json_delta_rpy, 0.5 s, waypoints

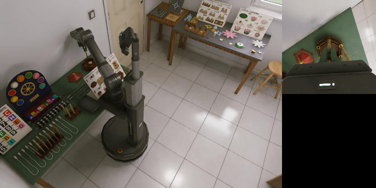R 698 -302 177, 0 0 -100, -44 -90 0, 10. Base. Camera -686 750 1469, 33 -53 -78, -84 -54 1

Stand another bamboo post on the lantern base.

{"arm": {"position": {"x": -1.0, "y": 0.2, "z": -0.1}, "grip": 0.23}, "base": {"forward": 0.1, "left": 0.0, "turn_left": 0.0}}
